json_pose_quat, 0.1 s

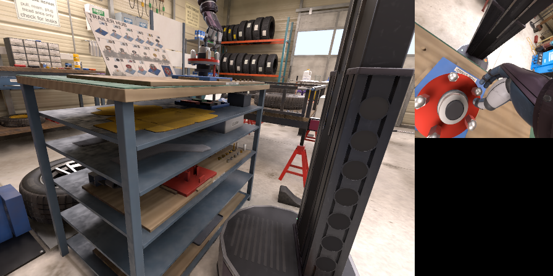R 401 -123 1008, 35 -14 -93, -86 35 -37, 32, tips 13 17 104, 20 61 105, 5 61 105, -8 34 55, -18 33 50. Base. Camera 126 707 891, 29 -91 -30, -95 -32 5
{"arm": {"position": [0.401, -0.123, 1.008], "rotation": [0.108, -0.546, 0.816, -0.157], "gripper": 0.032, "thumb": [0.013, 0.017, 0.104], "index": [0.020, 0.061, 0.105], "middle": [0.005, 0.061, 0.105], "ring": [-0.008, 0.034, 0.055], "little": [-0.018, 0.033, 0.050]}, "base": [0.000, 0.000, 0.000]}

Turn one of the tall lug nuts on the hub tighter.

{"arm": {"position": [0.401, -0.121, 0.990], "rotation": [0.106, -0.539, 0.820, -0.162], "ring": [-0.008, 0.034, 0.056], "little": [-0.017, 0.032, 0.050]}}
